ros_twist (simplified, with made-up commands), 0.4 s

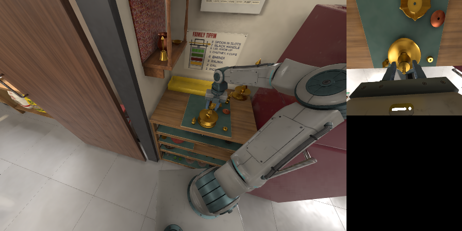R 497 -110 150, 0 0 -100, -26 -97 0, 44. Base. Camera 1 147 671, 65 -2 -76, -4 -100 0

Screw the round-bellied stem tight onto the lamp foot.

twist: {linear: {x: 0.000, y: 0.001, z: 0.000}, angular: {x: 0.00, y: 0.00, z: 0.02}}
gripper: {position: 0.000}
cmd_vel: {linear: {x: 0.000, y: 0.000}, angular: {z: 0.000}}
